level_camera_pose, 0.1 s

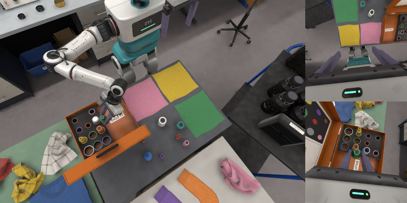R -223 833 240, -42 85 -31, -60 0 80, 37. L 128 510 563, 0 100 0, -81 0 -58, 128. Base. Camera 1849, 4 92 39, 100 -5 0
R444708310458585469440500580037 L532628391500600500419500442128 B500500500

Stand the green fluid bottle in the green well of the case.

R434709303456585470443500582033
